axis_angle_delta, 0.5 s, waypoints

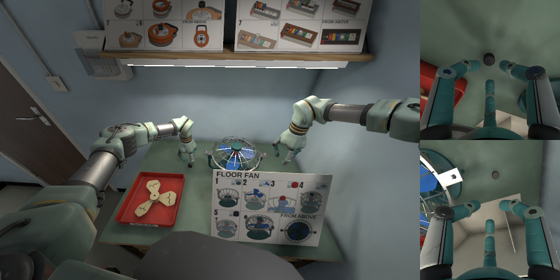R 592 -208 1071, -1 0 -100, -61 -79 0, 37, tips 0 -27 147, 23 13 147, -23 13 147. L 611 255 924, 0 0 -100, 95 -31 0, 37, tips 0 27 147, 23 -13 147, -23 -13 146. Base. Head 13 41. Camera 111 19 1541, 74 17 -66, 22 -98 0

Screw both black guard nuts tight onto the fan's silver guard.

right position: 2.4 -2.3 -15.8; rotation: 0.00 -0.06 -1.00 7.5; gripper: 3.8; index: 0.1 0.1 0.0; middle: -0.1 0.1 0.0
left position: 0.0 0.1 -1.0; rotation: 0.90 0.28 -0.33 0.3; gripper: 3.7; index: 0.0 0.0 -0.1; middle: 0.0 0.0 0.0
base: 0.0 0.0 0.0
head: -0.1 0.0
